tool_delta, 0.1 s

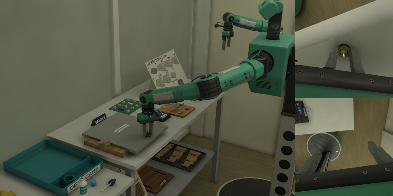R 571 700 2650, -1 100 0, 46 0 89, 110. L 3 961 1816, -1 100 0, -88 -1 -48, 27. Base. Camera 1887, 0 38 92, 100 0 0

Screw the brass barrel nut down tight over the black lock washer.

R500500500500500500500 L500500501500500556490 B500500500
